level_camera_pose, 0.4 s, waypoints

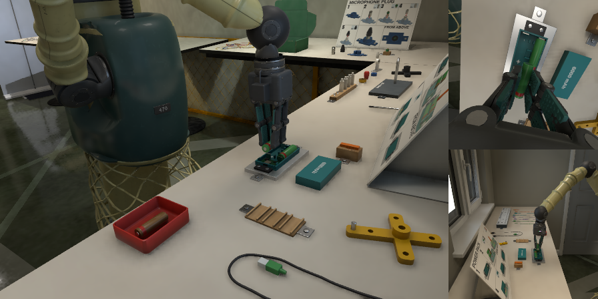R 90 311 721, 3 100 -3, 78 -5 -62, 17. Camera 388, -3 42 91, 100 6 0
R522578430503600497578495438017

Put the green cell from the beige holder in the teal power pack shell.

R525582441503600497578496438008
